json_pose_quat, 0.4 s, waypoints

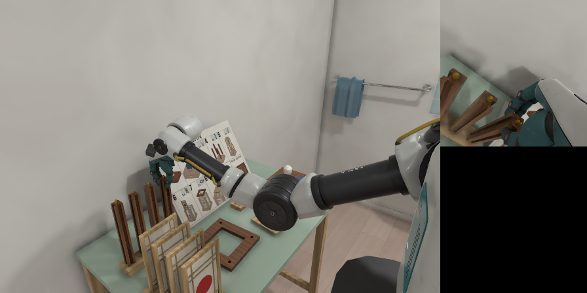R 689 -238 233, 1 0 -100, 99 -17 1, 16, tips 15 30 124, 23 61 125, 7 61 125, -9 40 62, -20 39 56. Base. Camera 123 332 714, 48 -77 -43, -86 -51 -4
{"arm": {"position": [0.689, -0.238, 0.233], "rotation": [0.003, 0.764, 0.645, 0.001], "gripper": 0.016, "thumb": [0.015, 0.030, 0.124], "index": [0.023, 0.061, 0.125], "middle": [0.007, 0.061, 0.125], "ring": [-0.009, 0.040, 0.062], "little": [-0.020, 0.039, 0.056]}, "base": [0.000, 0.000, 0.000]}

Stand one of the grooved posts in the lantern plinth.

{"arm": {"position": [0.688, -0.243, 0.262], "rotation": [0.002, 0.767, 0.642, 0.001], "gripper": 0.001, "thumb": [0.017, 0.048, 0.118], "index": [0.022, 0.050, 0.122], "middle": [0.006, 0.053, 0.122], "ring": [-0.009, 0.041, 0.057], "little": [-0.021, 0.040, 0.052]}}
